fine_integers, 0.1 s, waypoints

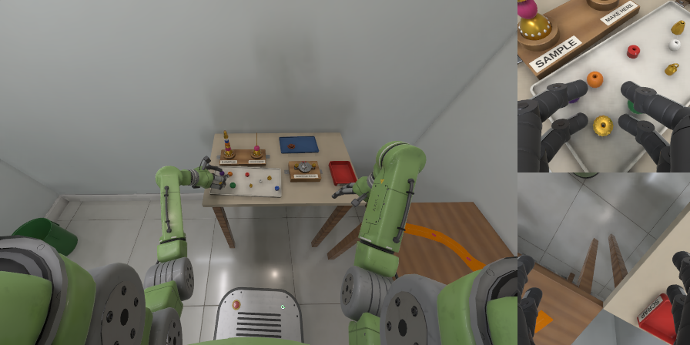R 409 -314 934, -1 0 -100, 78 63 0, 126, tips 18 -74 147, 18 74 147, -18 74 147, -18 -74 147. L 588 187 838, 53 -50 -69, -67 -75 3, 31, tips 18 23 147, 18 -23 147, -18 -24 146, -18 23 146. Base. Camera 106 3 1530, 59 2 -80, 4 -100 0
40913,-31399,93380,-13475,-28304,-33,12610,1842,-7384,14667,1842,7367,14672,-1842,7367,14672,-1842,-7366,14673,58812,18665,83806,24653,-9209,10439,3061,1842,2341,14672,1842,-2320,14697,-1842,-2364,14648,-1842,2334,14635,0,0,0

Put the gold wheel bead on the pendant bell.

40912,-31499,93388,-13473,-28301,-42,12610,1842,-7381,14668,1842,7362,14674,-1842,7362,14674,-1842,-7362,14674,58446,18743,84523,21334,-11384,11280,3062,1842,2347,14671,1842,-2336,14696,-1842,-2320,14644,-1842,2290,14632,30,44,2
